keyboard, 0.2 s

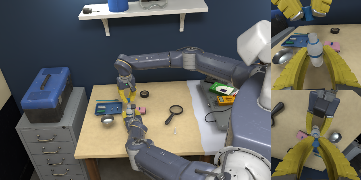R -110 890 1153, -1 100 0, -94 -1 -33, 9. L -109 997 1157, -21 31 93, 98 1 22, 40. Camera 1054, -4 58 81, 100 8 0

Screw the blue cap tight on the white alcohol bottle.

R> f2 x8 L> x10
